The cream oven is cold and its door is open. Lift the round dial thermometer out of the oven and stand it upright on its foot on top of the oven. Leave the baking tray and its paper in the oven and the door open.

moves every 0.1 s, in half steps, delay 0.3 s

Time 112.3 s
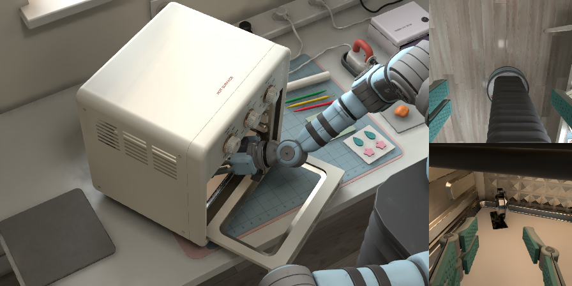C549 R492831523409534523525500597059e587770519 L523734346500600500449500586120e579688362

hold
R483500504501498501500
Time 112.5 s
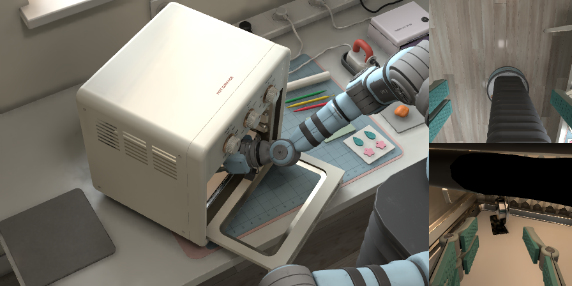C549 R490831523409534523525500597059e586770519 L523734346500600500449500586120e579688362

R465498509
R454498512501500501500
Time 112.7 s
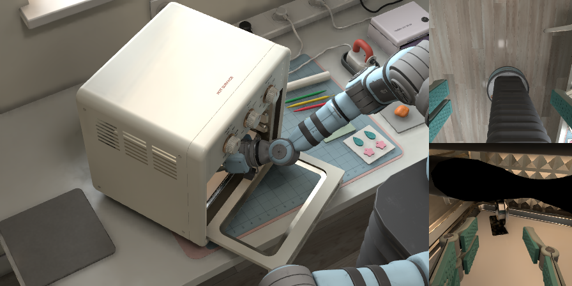C549 R490830523409534523525500597059e586770519 L523734346500600500449500586120e579688362

R452498513501500501500
R452498513500500503500
